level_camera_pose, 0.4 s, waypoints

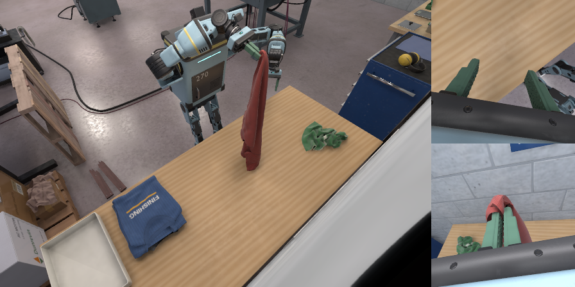R 155 481 793, 71 35 -61, -65 0 -76, 5. L 325 936 1150, -7 91 -41, -98 0 18, 70. Base. Camera 1207, -2 80 60, 100 3 0
R539620448571535439435500424005 L581734537493591459402500518070 B500500500

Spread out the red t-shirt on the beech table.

R539620448571534438434500424000 L581734538
